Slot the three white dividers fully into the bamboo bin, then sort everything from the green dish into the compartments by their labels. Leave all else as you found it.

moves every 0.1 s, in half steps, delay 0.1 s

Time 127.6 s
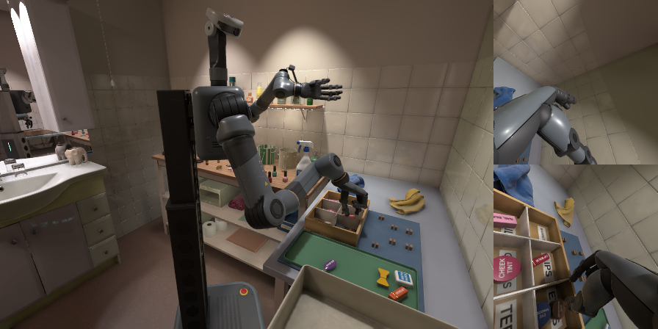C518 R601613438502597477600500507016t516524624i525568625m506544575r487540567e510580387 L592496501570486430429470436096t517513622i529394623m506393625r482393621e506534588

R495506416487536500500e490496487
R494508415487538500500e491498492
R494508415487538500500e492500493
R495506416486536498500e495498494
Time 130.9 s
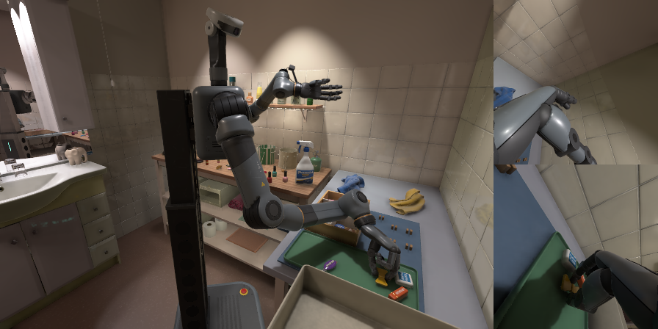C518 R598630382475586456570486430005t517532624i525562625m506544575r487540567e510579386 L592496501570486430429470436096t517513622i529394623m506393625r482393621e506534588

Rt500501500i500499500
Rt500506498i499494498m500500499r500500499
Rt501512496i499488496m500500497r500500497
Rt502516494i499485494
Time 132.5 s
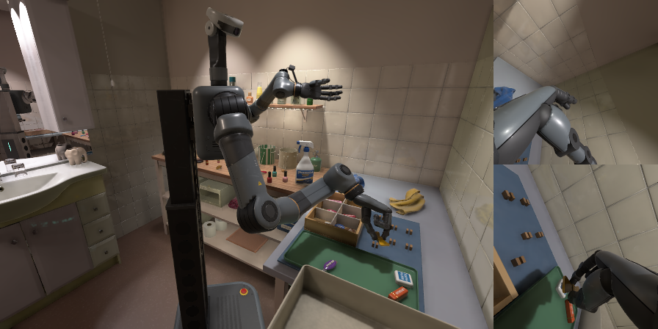C518 R603610401501588453594483471001t515535623i525560625m506545564r487542557e506576378 L592496501570486430429470436096t517513622i529394623m506393625r482393621e506534588

R519500576502462496500e515494496
R519500576502464496500e514496499
R519498576502464496500
R519498576502462496500
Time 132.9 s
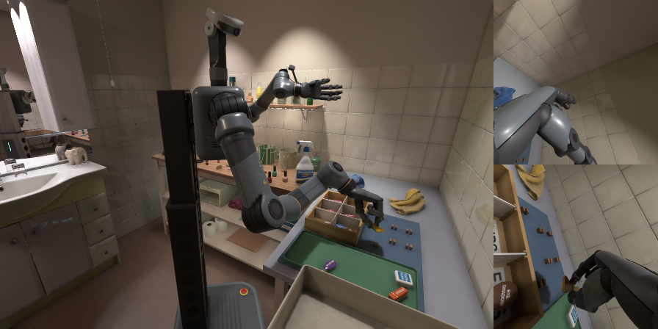C518 R608610420518588456598480501002t515535623i525560625m506545564r487542557e510575378 L592496501570486430429470436096t517513622i529394623m506393625r482393621e506534588

R519498576505462496500
R519500576505462496500
R519498576502462496500t506515495r500501499
R521498574502462496500
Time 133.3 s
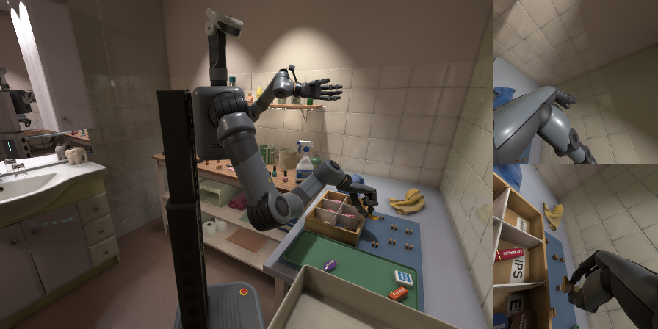C518 R613609437532588465593477528002t516534623i525560625m506545564r486542557e514575380 L592496501570486430429470436096t517513622i529394623m506393625r482393621e506534588

R521498574503462498500e529488506
R521498574503462498500e531486504
R519500573502462496500e532488509
R521500574502462496500e533488510
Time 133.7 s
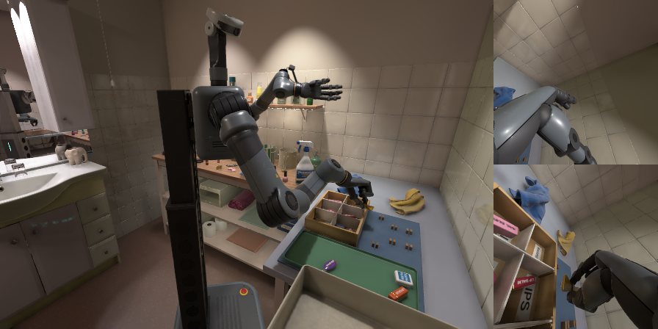C518 R617609454542588477581475552002t517534623i525560625m506545564r486543556e521572382 L592496501570486430429470436096t517513622i529394623m506393625r482393621e506534588

R522498573504462495500
R522498573505462496500
R522500576503462498500
R524502579503464498500
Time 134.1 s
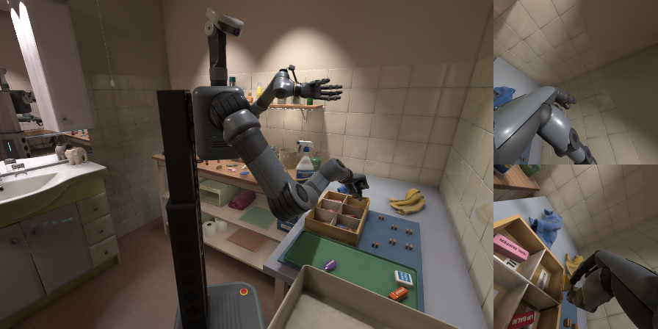C518 R622609468549587490565472570002t517534623i525560625m506545564r486543556e526570385 L592496501570486430429470436096t517513622i529394623m506393625r482393621e506534588

R521506572502466496500
R514512549502468496500
R509514526502474499500
R505512506502484499500
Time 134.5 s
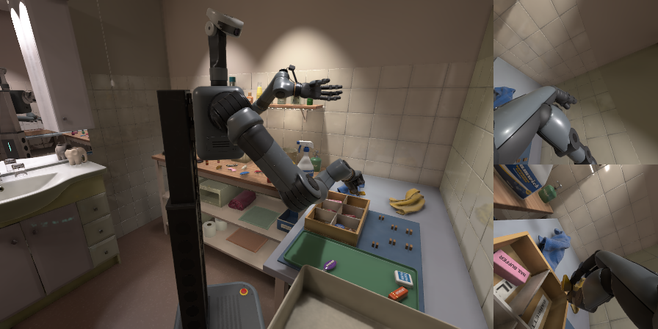C518 R625611483552585504544469584002t517534623i525560625m506545564r486543556e536565390 L592496501570486430429470436096t517513622i529394623m506393625r482393621e506534588

R502508499502490499500
hold
hold
hold
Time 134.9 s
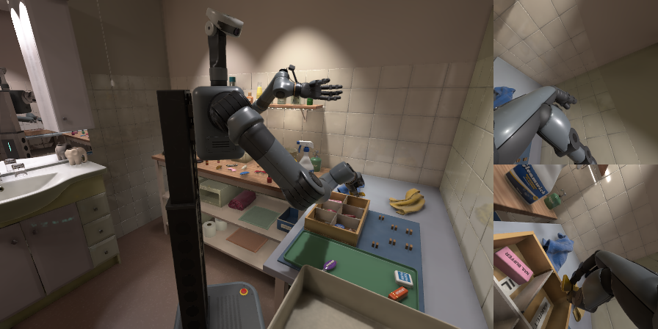C518 R626612483552585507540469586002t517534623i525560625m506545564r486543556e537564389 L592496501570486430429470436096t517513622i529394623m506393625r482393621e506534588

R497520500
R495542496t503515495
R495556496
R499558498
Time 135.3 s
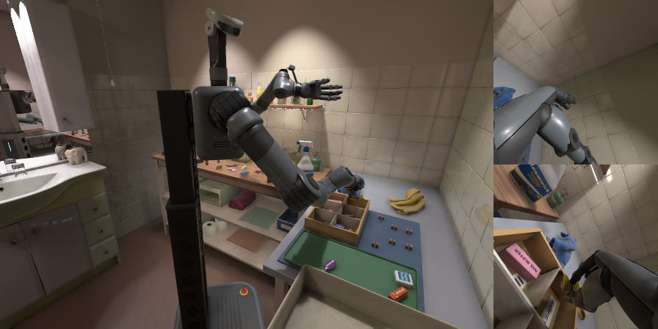C518 R625619482552585507540469586002t517534623i525560625m506545564r486543556e534568392 L592496501570486430429470436096t517513622i529394623m506393625r482393621e506534588

R500552500
R500540500
R500528500
R500520500t503511497i499488496
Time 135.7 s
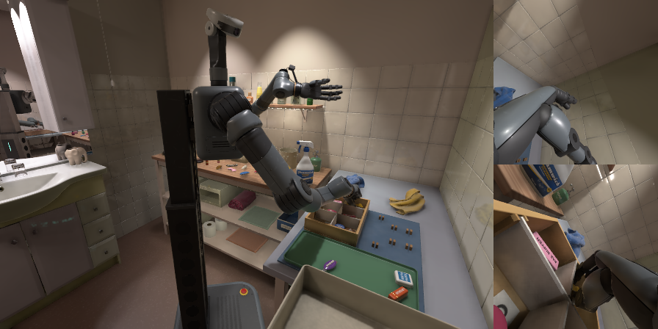C518 R625628482552585507540469586002t517534623i525560625m506545564r486543556e532571396 L592496501570486430429470436096t517513622i529394623m506393625r482393621e506534588

R500510500t501504499i500496499
Rt500499500i500501500
Rt500498500i500501500
Rt500497500i500501499
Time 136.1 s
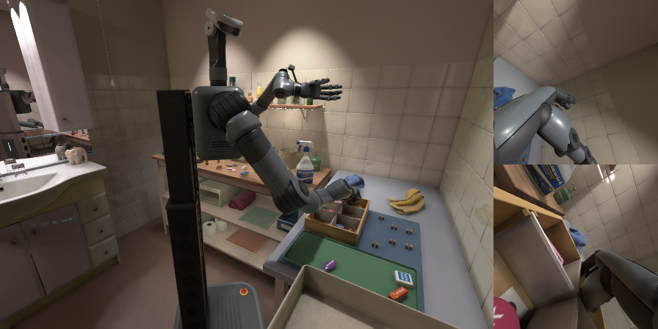C518 R625629483552585507540468586003t516534623i525563625m506545564r486543556e531573397 L592496501570486430429470436096t517513622i529394623m506393625r482393621e506534588

Rt501496500i500501499
Rt501495501i500502500
Rt501494501i500502500
Rt501493501i500502500
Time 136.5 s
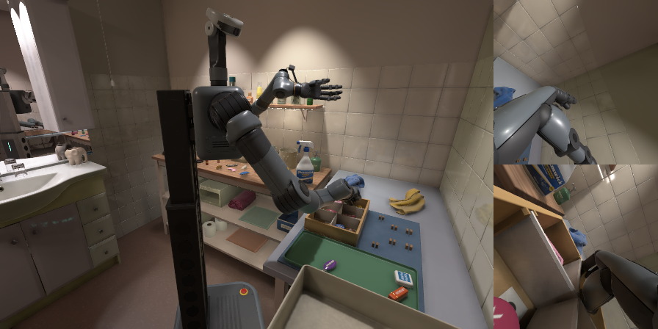C518 R625629483552585507540468586005t516533622i525564625m506545564r486543556e531573397 L592496501570486430429470436096t517513622i529394623m506393625r482393621e506534588

Rt501493501
Rt501492501
hold
Rt500492502
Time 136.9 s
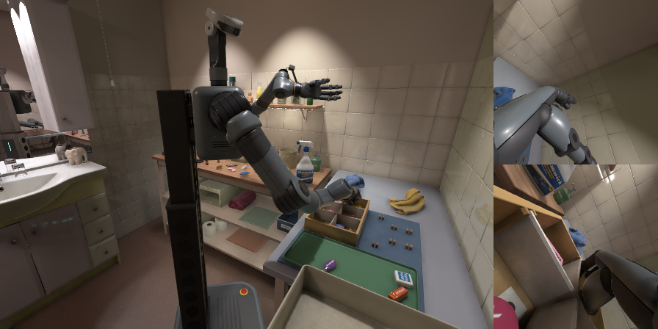C518 R625629483552585507540468586007t517532622i525565625m506545564r486543556e531573397 L592496501570486430429470436096t517513622i529394623m506393625r482393621e506534588

Rt500492502
R499498498t500496501i500499500m500499511r500497510
R499478498t501502500i500495499m500499509r500497509
R500452500t501507499i499491498m500500503r500499504
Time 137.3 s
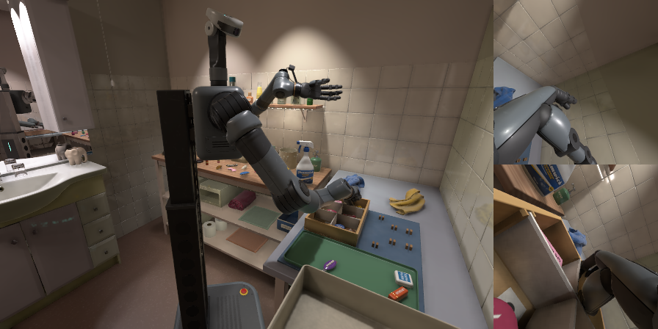C518 R625628482552585507540469586008t517529623i525564624m506543572r487540563e531572396 L592496501570486430429470436096t517513622i529394623m506393625r482393621e506534588

R500432500500508500500t500498501i500501501m500500503r500500503
R497428500500520500500m500500503r500500503e505490486
R496442495498528501500e493506500
R496458485498534501500t500497500i500503500e481520512
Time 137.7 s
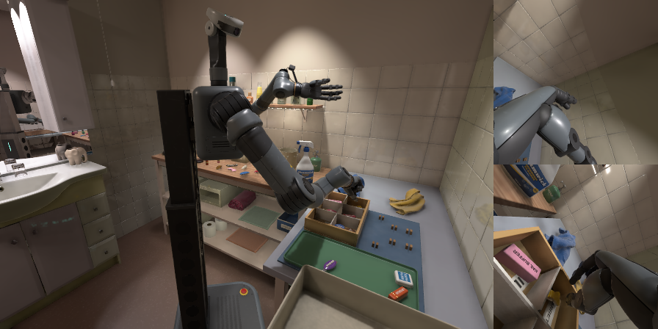C518 R625614482552585500551469580009t517528624i525564625m506544574r487540567e532570393 L592496501570486430429470436096t517513622i529394623m506393625r482393621e506534588

R491476464500538503500t500494500i501507500e468526507
R488484447500538500500e463524497
R485496434500538500500
R483502430500538500500t500498500
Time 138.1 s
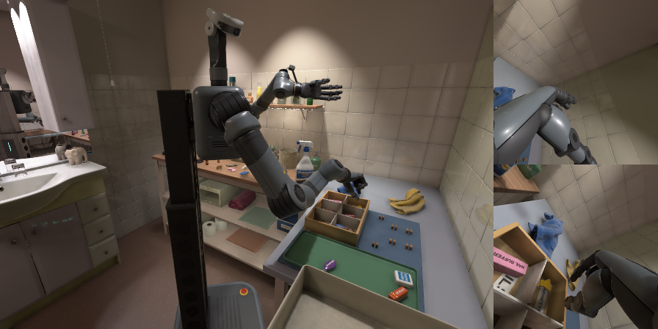C518 R623610473550586488569470566017t517523624i526570625m506544575r487540567e527574393 L592496501570486430429470436096t517513622i529394623m506393625r482393621e506534588

R484504432498538501500
R485504434498538501500
R487504435498538501500
R487504435498538501500
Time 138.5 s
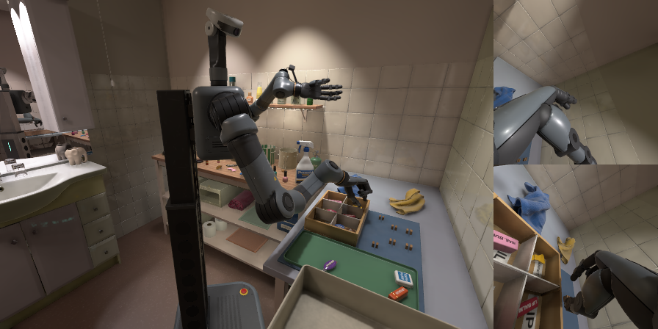C518 R619611457543586474585471544019t517522624i526571625m506544575r487540567e519578392 L592496501570486430429470436096t517513622i529394623m506393625r482393621e506534588

R485506434498538501500e479508498
R485506434498536501500
R485504434498536501500
R487504435498538501500
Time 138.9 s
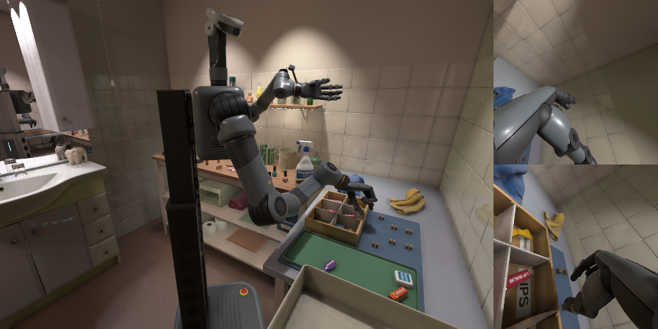C518 R616612441532587462595472516019t517522624i526571625m506544575r487540567e513581392 L592496501570486430429470436096t517513622i529394623m506393625r482393621e506534588

R487504435498538501500
R487504432498538501500
R487504432498538501500
R485504434500538503500e497502502
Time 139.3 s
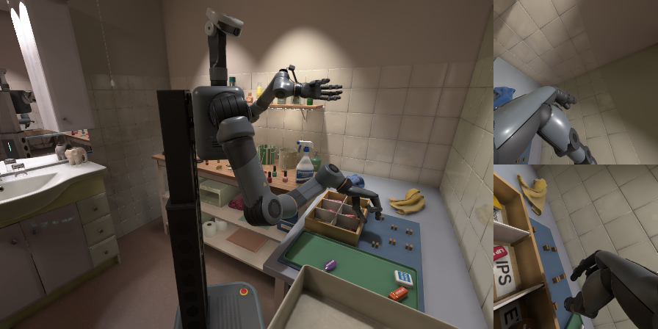C518 R613613426519587454596473489019t517522624i526571625m506544575r487540567e510582394 L592496501570486430429470436096t517513622i529394623m506393625r482393621e506534588

R487504432498538501500
R489504431498538501500
R487504432498536501500
R487504432498536501500
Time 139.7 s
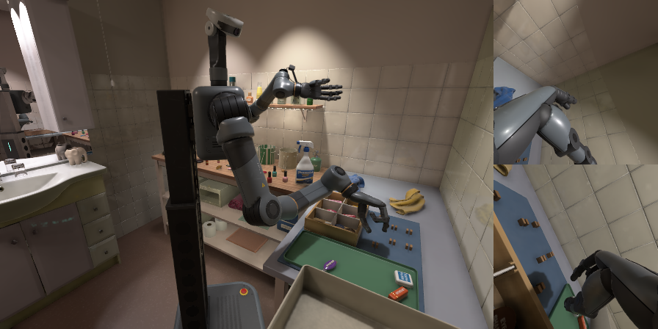C518 R609614411505587450589474463019t517522624i526571625m506544575r487540567e509583394 L592496501570486430429470436096t517513622i529394623m506393625r482393621e506534588

R487504432500538500500
R487504432500538500500
R487504432500538503500
R489504431500536503500
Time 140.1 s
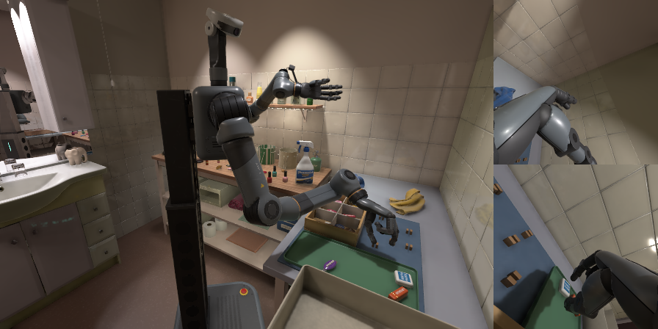C518 R606615398492587451578474443019t517522624i526571625m506544575r487540567e510583396 L592496501570486430429470436096t517513622i529394623m506393625r482393621e506534588

R489504431498536501500e518492497
R487502430498538501500
R485504426498538501500
R484506425498536501500
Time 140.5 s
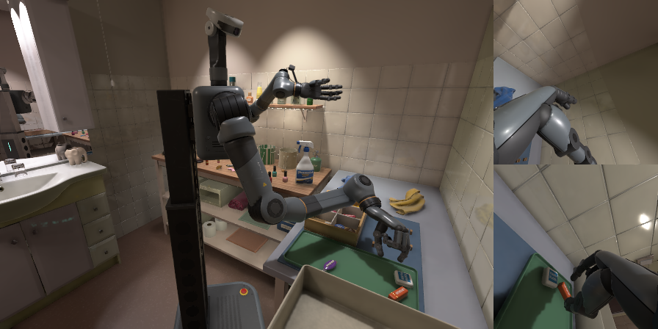C518 R603616383478586455559475423019t517522624i526571625m506544575r487540567e513581396 L592496501570486430429470436096t517513622i529394623m506393625r482393621e506534588

R486510428498536501500
R489514436500536500500
R494518455500532500500
R495518474498528501500
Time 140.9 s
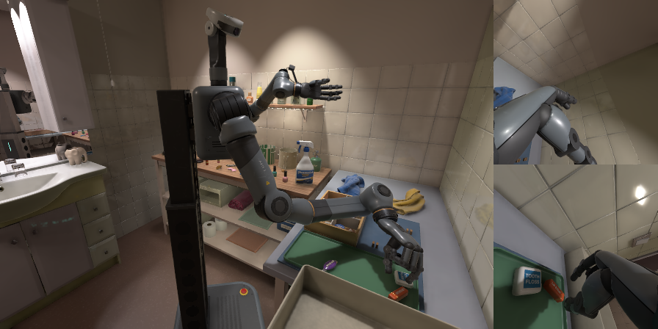C518 R600619368465586463535475409019t517522624i526571625m506544575r487540567e519579396 L592496501570486430429470436096t517513622i529394623m506393625r482393621e506534588

R499516488498520501500
R499512496500512500500
R499506498
R500502500500502500500
